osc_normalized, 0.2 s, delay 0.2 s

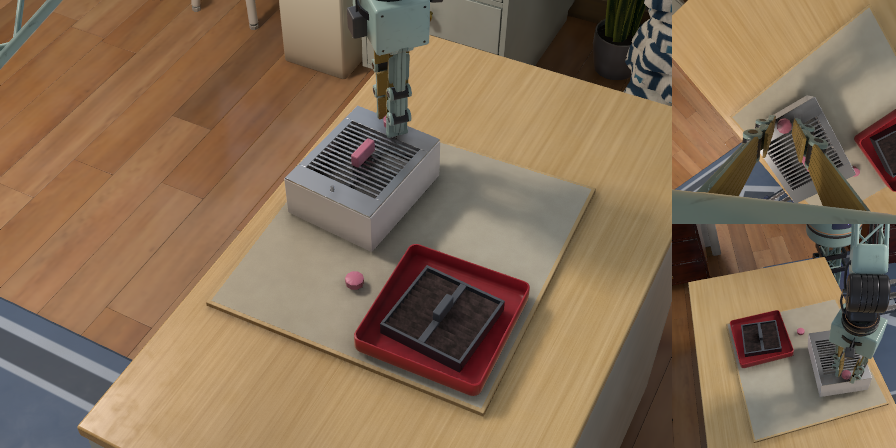R 975 -305 920, 0 0 -100, -68 -73 0, 35. Camera -131 -905 2001, 58 37 -73, 50 -86 -5

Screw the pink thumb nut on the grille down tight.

[0.002, -0.002, 0.003, 0.000, 0.005, 0.488, 0.60]
